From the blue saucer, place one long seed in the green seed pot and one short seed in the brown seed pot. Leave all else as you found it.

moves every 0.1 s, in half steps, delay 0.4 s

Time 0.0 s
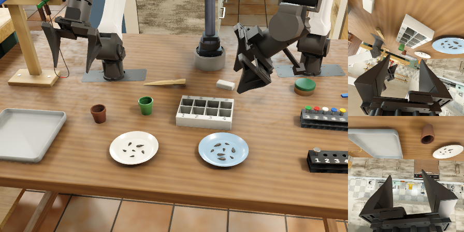C537 R433617448485572432599513491075 L533623443425565513501521402075

hold
L497502492498498499500
L489504480499494497482
L479508461496488494500
L470512442492482493478
L460518423487476490500
L455526408486470488482
L454538406486468488500
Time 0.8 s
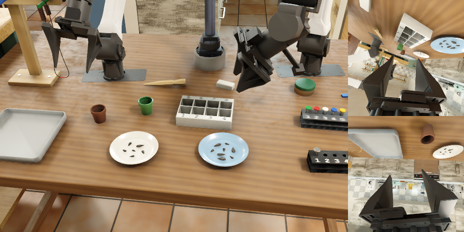C537 R433617448485572432599513491075 L532624441426566511504521402057

L457546415486470488500
L465554436487476488500
L476556458491480490500
L486548475494484493500
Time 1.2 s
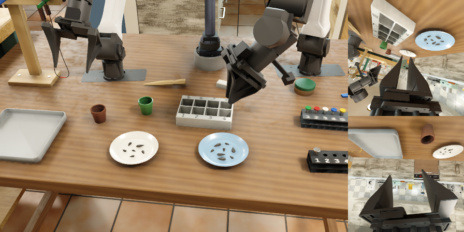C537 R433617448485572432599513491075 L525628426430572494522512403018

L492538488495490496500
L497530497499494497500
hold
hold
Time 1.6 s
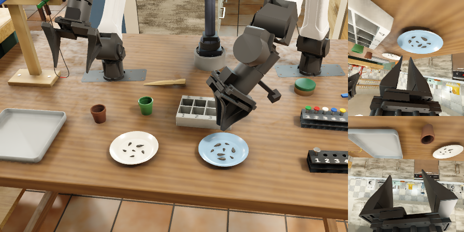C537 R433617448485572432599513491075 L520637415438575478537503407018

hold
L501520507502498496500
L501526509
L499534508
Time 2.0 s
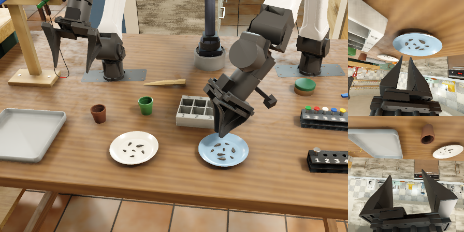C537 R433617448485572432599513491075 L519640413439575474541501409018

L498534506502498496500
L498534506502496496500
L500532504
L500528504
L501524503
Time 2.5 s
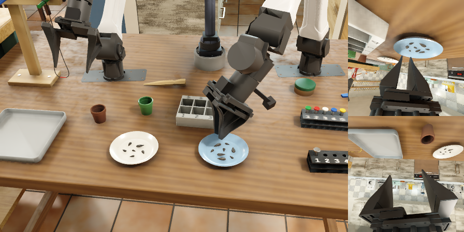C537 R433617448485572432599513491075 L519642414440575474541501409018

hold
hold
hold
L503516503
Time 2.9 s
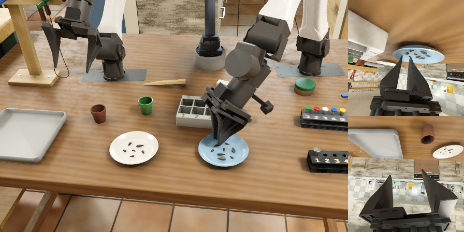C537 R433617448485572432599513491075 L518646414441576473542501409018

L504520502502498496500
L504520502
L504520502
hold
L503516503503500497500
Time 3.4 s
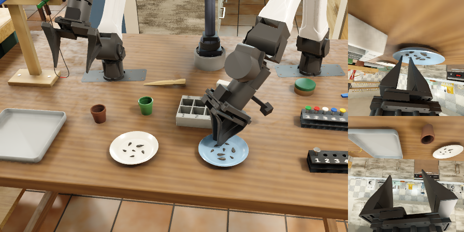C537 R433617448485572432599513491075 L518647414441576473542501409018

hold
hold
L502514505
L503512503503500497493
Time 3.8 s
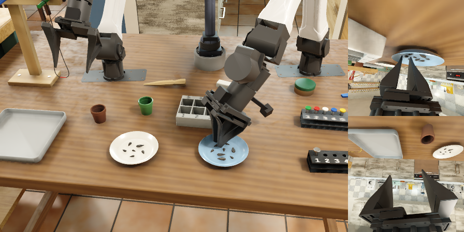C537 R433617448485572432599513491075 L519648414441576472543500410018

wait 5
L503512503503500497503
hold
L502512505503500497495
hold
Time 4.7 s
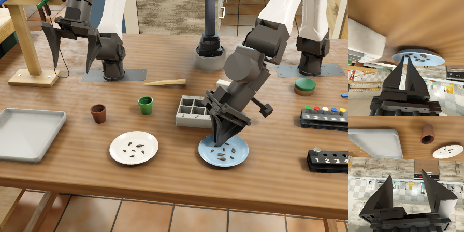C537 R433617448485572432599513491075 L519648414441576472543500410011

L506514502503498497497
hold
L502512505
hold
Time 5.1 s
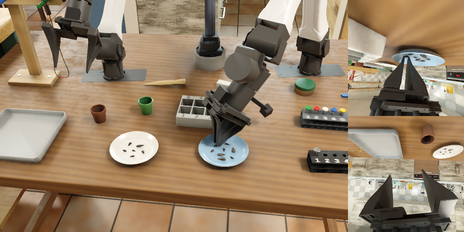C537 R433617448485572432599513491075 L518648414441576472543500410008

hold
L502490501499500502500
L498468499498500506500
L495446507496500509500
L491430516497502514500
L470418527492504520500
L445420545489504521500
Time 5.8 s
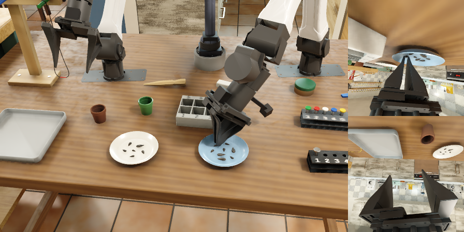C537 R433617448485572432599513491075 L519647414441575472543500410007

L426440565492506520500
L419464573493506517500
L413480575495506513500
L410488572497504507500
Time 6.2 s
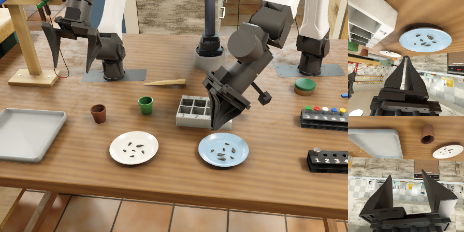C537 R433617448485572432599513491075 L515635417433568470542501409007

L410494573500504504500
L413502570503504499500
L418504564502504496500
L426506554500504496500
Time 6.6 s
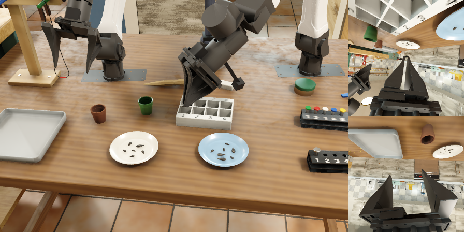C537 R433617448485572432599513491075 L498628430426560470538501407007

L441510545502504494500
L454514538502502494500
L465514527502502496500
L477512514
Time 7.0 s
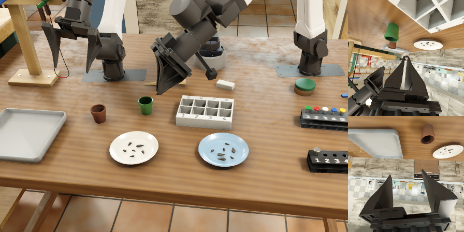C537 R433617448485572432599513491075 L482628443425561473535501406007

L486510507
L493506501
hold
hold
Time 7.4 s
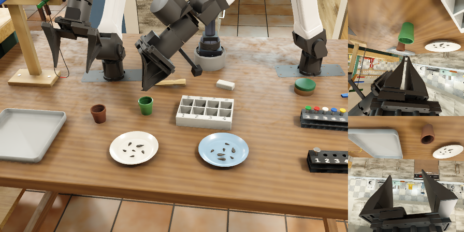C537 R433617448485572432599513491075 L474629449426562475533501406007

L500512504
L503522508
L505538509
L508550507
L506552507
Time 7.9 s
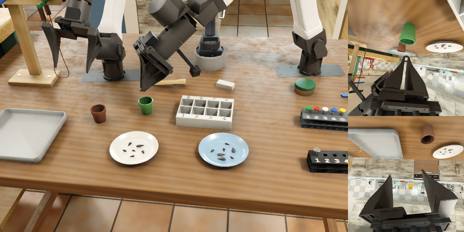C537 R433617448485572432599513491075 L473630450426562475533501406007

L504548506
L502538505503500499500
L501530503503500499505
L501522503
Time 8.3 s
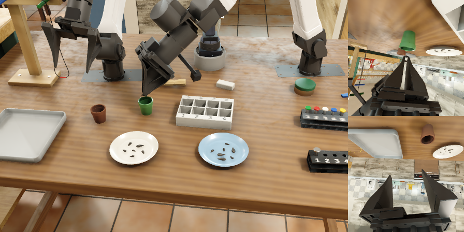C537 R433617448485572432599513491075 L474635451425562475533501406007

hold
hold
hold
hold
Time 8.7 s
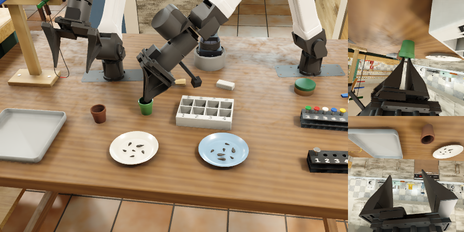C537 R433617448485572432599513491075 L474639451425562475533502406012

hold
L499490502500500500500
R501500498 L498464499499500502500
R510504491 L503436499
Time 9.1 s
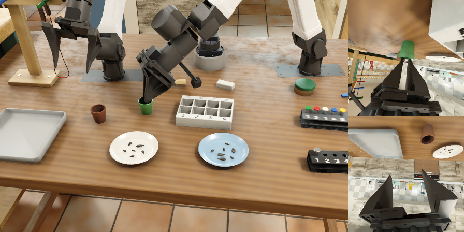C537 R433617448485572432599513491075 L474639451425562475533502406012

R521508480498500499495 L509410499
R538510466496498498500 L534398496498496506500
R552512456494498498490 L565404494498490504508
R572514445491498496500 L593424490498486504500
R585514440489498495490 L610452491500484500527
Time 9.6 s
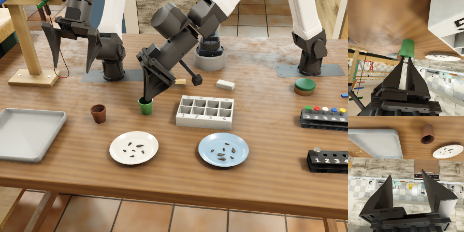C537 R433617448485572432599513491075 L475637451427563475533502406012

R595510437489498495500 L622476491502482496500
R600508439491498494491 L624486492502482496522
R603504443493498495500 L623492494501484498500
R608498442492498493490 L625492495501486498513
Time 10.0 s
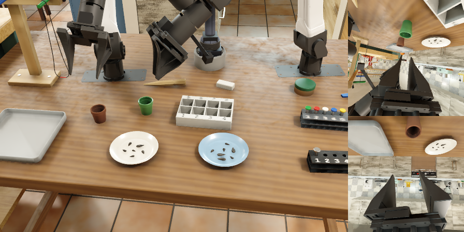C537 R443618440488569429599511493061 L485620450426561471537501407020

R610502443495498491500 L625496495501486498500
R607506449499498491491 L623500494501486498500
R608512453505500493500 L621506493503484499500
R608516458509500493494 L621508493503484499500
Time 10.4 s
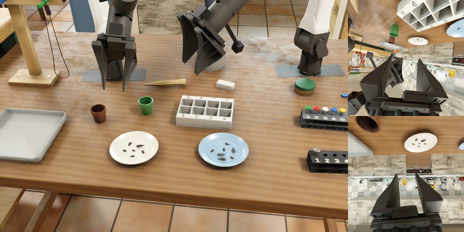C537 R462621429491566425600507495042 L507615449430561463547501412063

R614522460514498493500 L612508496503486499500
R611526465518498492500 L600508498503490499500
R612532468521498491500 L585510498503492497500
R608536473523498492500 L569510500503492499500
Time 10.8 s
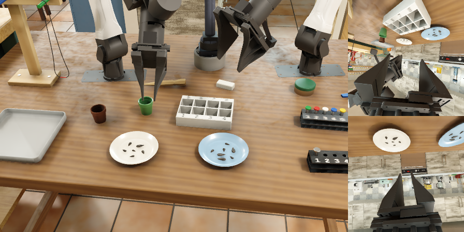C537 R483622420495566425600502496023 L531614447434561456556501417075

R597542479524498495500 L549510501503494499500
R584546485524498495500 L536508502503496499500
R562548491519500495500 L520508504
R545548497517500496500
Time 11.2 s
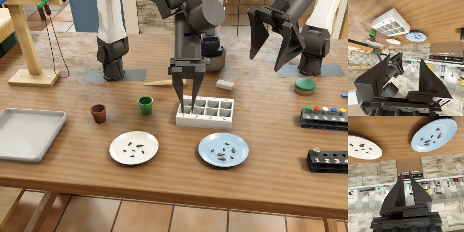C537 R504626413499574432600497496017 L550614445438561450563501423075

R524544499512500498500
R512536498509500499500
R504522500505500498500
hold
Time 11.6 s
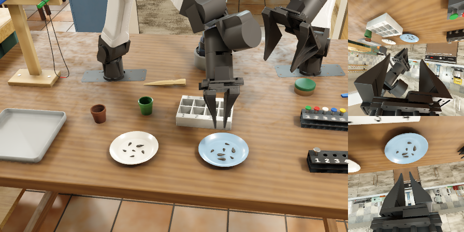C537 R520634409503582443600494496017 L558614445440561448566501425075

hold
hold
R496516498502504501500
R493522501503506503500
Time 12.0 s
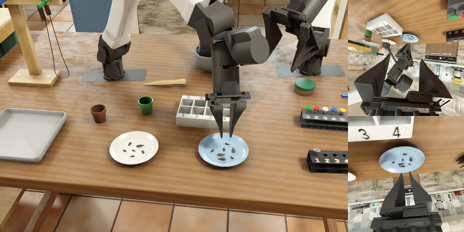C537 R523640409503585448600494495017 L558614445440561448566501425075

R490532503502510505500
R488538504503514508500
R490542504503514508500
R494540504502510505500
R499532502501506503500
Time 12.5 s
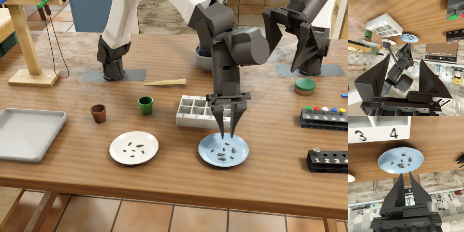C537 R523641409503585448600493494017 L558614445440561448566501425075

R499526502
hold
hold
hold
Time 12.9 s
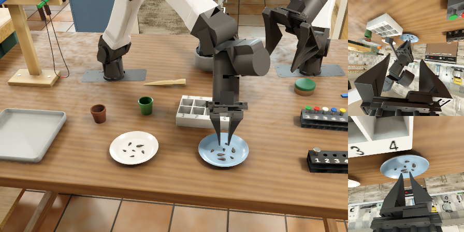C537 R522646409497585448599496486017 L558614445440561448566501425075

R498520504
R498524506503500503500
R498526506
R498522506502500505500
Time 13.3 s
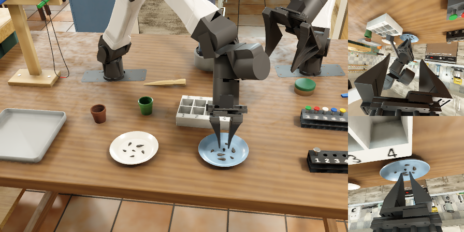C537 R522647409496585448599495485017 L558614445440561448566501425075

hold
hold
hold
R498514506504500502492
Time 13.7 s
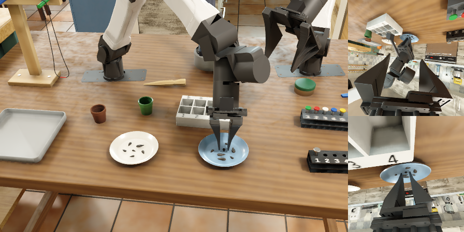C537 R522649409496586449599496485017 L558614445440561448566501425075

hold
R500514506
hold
hold
hold
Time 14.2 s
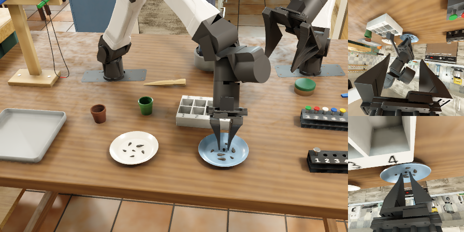C537 R522649409496585448599496485010 L558614445440561448566501425075

hold
R498514506503500503503
R498514506503500503503
R498514506504500502497
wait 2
R498514506503500503500
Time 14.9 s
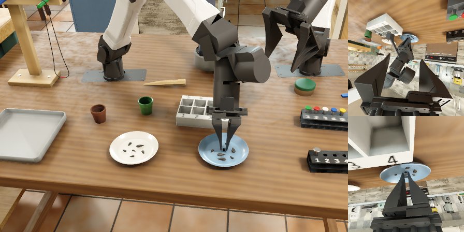C537 R522649409495585448599497485011 L558615445440561448566501425075

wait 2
R501490503497500501500
R501466503494500500500
R493442508487502501500
R478424511480506502500
R455416521473508502500
R430422530470510501500
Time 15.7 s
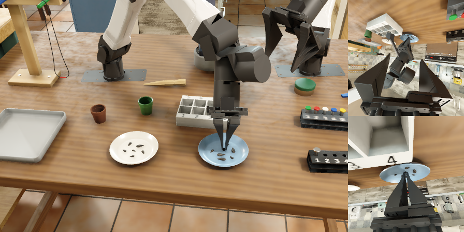C537 R522648409496585447599496486005 L558615445440561448566501425075

R406444540471512503500
R394464543472512506500
R392480549478512506500
R389486550483512506500
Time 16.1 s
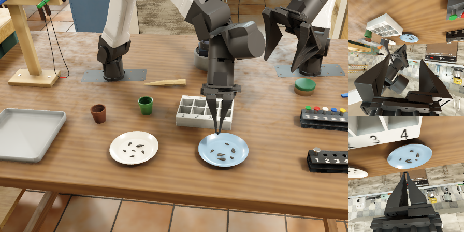C537 R517636411493577437598495483005 L558615445440561448566501425075

R388490547486512503500
R385494548490512503500
R386498553497512503500
R390502552502512501500
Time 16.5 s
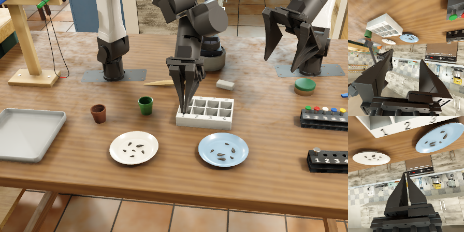C537 R497629419486565426597494476005 L558615445440561448566501425075

R390506552506512500500
R390510552511510500500
R404512550513508499500
R415514545512508496500
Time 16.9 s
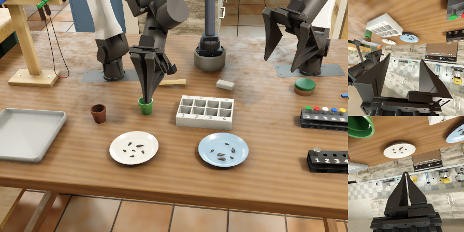C537 R475627428480561423595493469005 L558615445440561448566501425075

R432516539510506496500
R444516531510506497500
R464516520507504499500
R476514512505502498500
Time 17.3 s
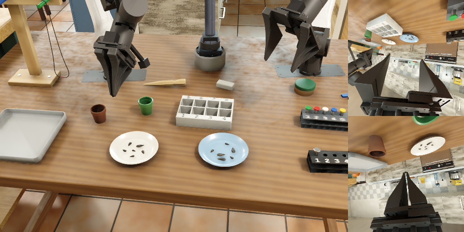C537 R455628436475565428592494462005 L558615445440561448566501425075

hold
hold
hold
R499508502
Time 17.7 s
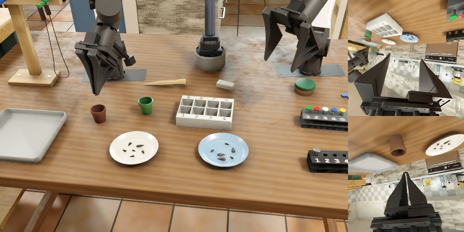C537 R446630441473569432591494458005 L558615445440561448566501425075

R498514504500498500500
R498524504500496500500
R499534502
R499544502502496501500
R498550504504496500500
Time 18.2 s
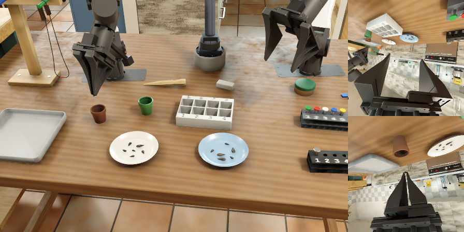C537 R445631441474569433591494458005 L558615445440561448566501425075

R498544504504496500500
R500536504503496499500
R501526503502496501500
R501520503502498501506
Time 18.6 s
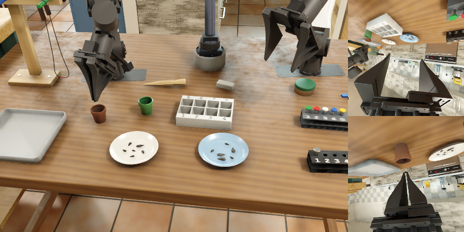C537 R444636442475570433591494460005 L558615445440561448566501425075

hold
R499508502
hold
hold
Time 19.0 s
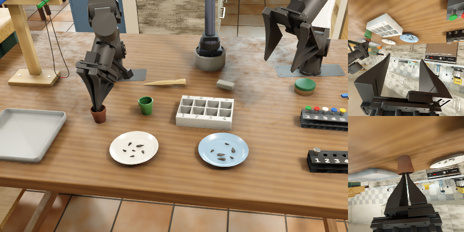C537 R444643442476571434592495462005 L558615445440561448566501425075

hold
hold
hold
hold
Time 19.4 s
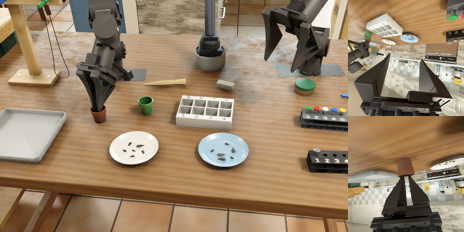C537 R444644442476571434592495462011 L558615445440561448566501425075

hold
hold
R500490500
R500474500498498499500
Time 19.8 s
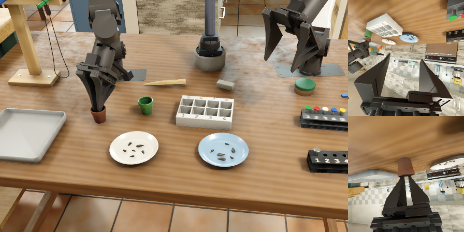C537 R444644442476571434592495462011 L558615445440561448566501425075

R503450499
R504432495
R502420496496502500500
R500420500
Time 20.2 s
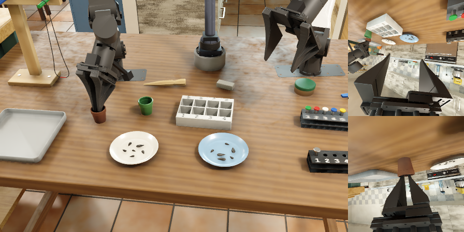C537 R444644442476571434592496462011 L558615445440561448566501425075

R501430503
R501442503500502500540
R501460503500502500540
R499474502500500500540
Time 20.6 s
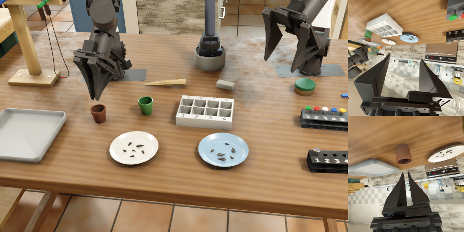C537 R445633442477571433592495462011 L558615445440561448566501425075

R500486500502500501531
hold
hold
hold
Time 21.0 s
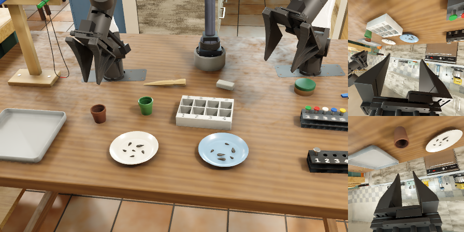C537 R445622443476570433592494462044 L558615445440561448566501425075

hold
hold
hold
hold
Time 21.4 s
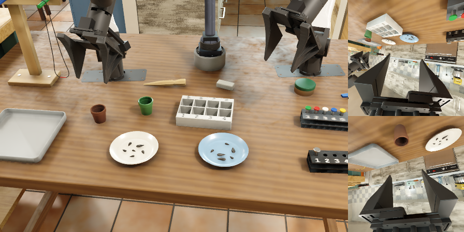C537 R445621443476571434592495462075 L558615445440561448566501425075

hold
hold
hold
hold
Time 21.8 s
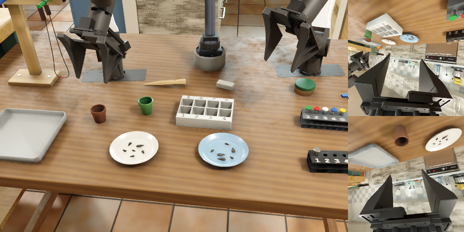C537 R445621443476571434592495462075 L558615445440561448566501425075

hold
hold
